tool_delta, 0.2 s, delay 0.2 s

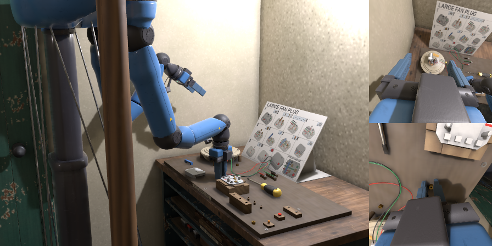R 138 606 1629, 0 100 1, -71 0 -70, 19. L 53 290 1890, 70 64 32, 41 0 -91, 94. Base. Camera 638, 0 23 97, 100 2 0

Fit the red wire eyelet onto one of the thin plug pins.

R500500501500500500488 L500500500 B500500500
